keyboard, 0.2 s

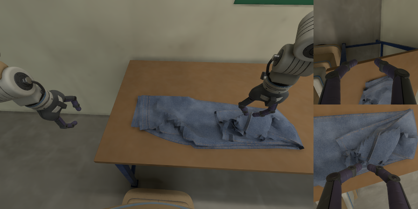R 362 388 292, 15 99 8, 94 -12 -32, 11, tips 0 -17 144, 0 11 144. L -313 399 293, 3 94 34, 6 -35 94, 39, tips 0 28 146, 0 -27 147. Base. Head 3 49. Camera 1320, 0 75 66, 100 0 0

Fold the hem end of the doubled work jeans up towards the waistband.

R> d7 f17 s2 k1 e5 j2 z17 L> x1
